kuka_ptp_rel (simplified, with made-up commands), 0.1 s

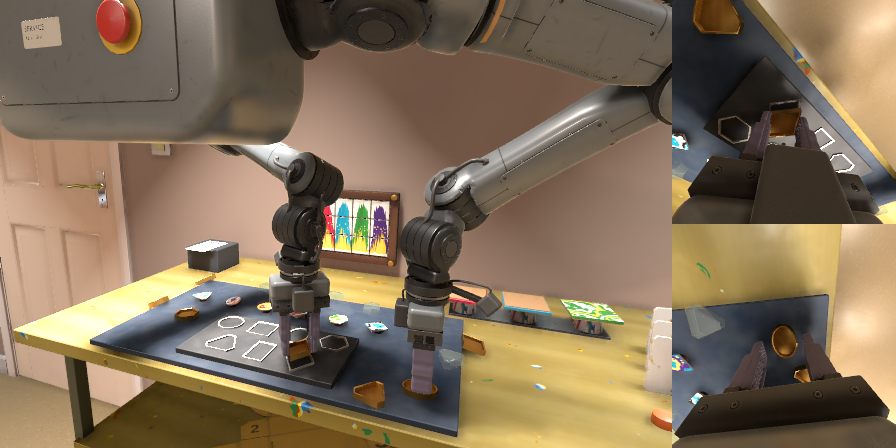R joints 70 68 -125 132 -50 -39 47, 198 -295 47, 0 0 -100, -100 -9 0, 51. L joints 70 -13 -116 101 -73 -23 60, 194 -86 55, 0 0 -100, -58 82 0, 36. Torso joints 663. Base. Camera -350 -341 387, 92 33 -20, 34 -94 2

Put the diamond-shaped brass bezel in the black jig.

L: GRIP(30.4)
